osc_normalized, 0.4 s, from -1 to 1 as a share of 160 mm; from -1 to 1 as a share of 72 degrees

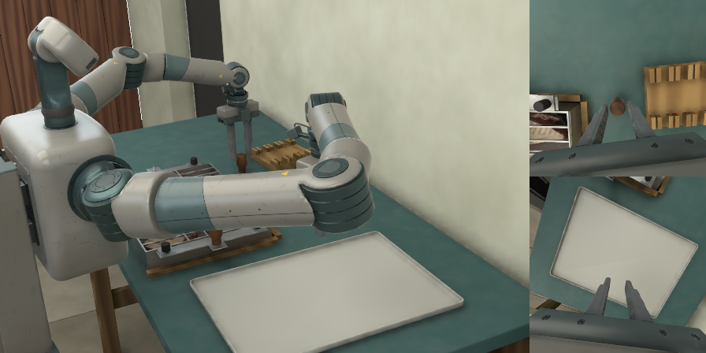R 501 -302 199, 0 0 -100, 99 13 0, 34. L 725 470 62, 0 0 -100, 100 5 -1, 45. Base. Camera -307 -1420 929, 46 79 -40, 85 -53 -5

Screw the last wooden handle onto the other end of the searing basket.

[0.000, 0.000, 0.000, 0.000, 0.000, 0.000, 0.47, -0.002, 0.003, -0.081, 0.000, 0.000, 0.000, 0.30, 0.000, 0.000, 0.000]
